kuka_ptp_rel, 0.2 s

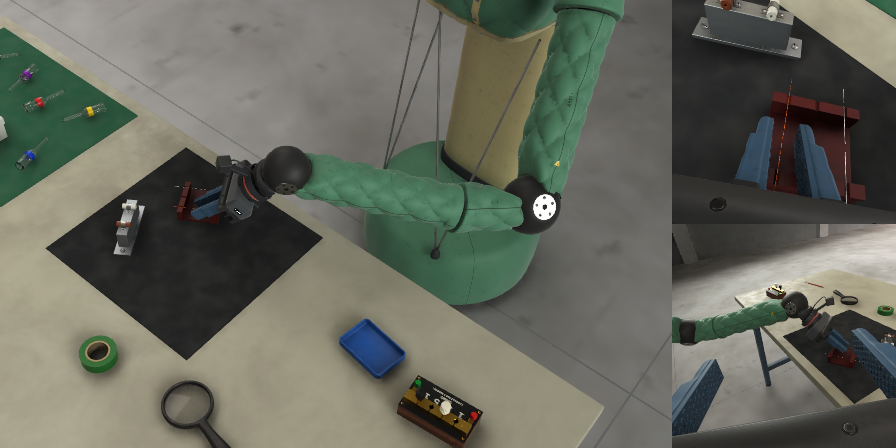R joints 11 56 7 130 110 -53 142, 611 -291 1137, 40 90 -19, 92 -38 12, 110. L joints 43 21 -43 91 -126 57 -12, 920 -24 849, 48 -63 -60, -80 -61 0, 20. Torso joints 644. Camera 1584 881 2079, -50 -43 -75, -68 73 4

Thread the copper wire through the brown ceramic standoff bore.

L: PTP_REL {A1 0.23, A2 0.01, A3 -0.07, A4 -0.35, A5 0.72, A6 0.05, A7 -0.75}
L: GRIP(0.0)
